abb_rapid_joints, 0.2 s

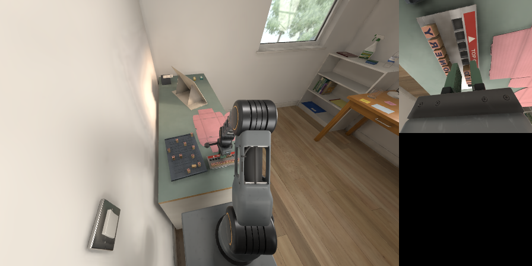R joints 12 35 114 0 31 -103, 464 -85 59, 0 0 -100, 100 2 0, 21. Torso joints 517. Base. Head -11 46. Camera 18 150 746, 68 -14 -72, -20 -98 0
MoveAbsJ [11.9,35.0,114.1,0.2,30.8,-103.4], vmax, fine, tool0;
g_MoveTo 21.0;
Set_torso [516.9];
Set_base [0.0,0.0,0.0];
Set_head [-11.5,45.8];

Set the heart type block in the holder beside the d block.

MoveAbsJ [7.5,34.4,113.2,0.1,32.3,-103.5], vmax, fine, tool0;
Set_head [-11.6,45.7];
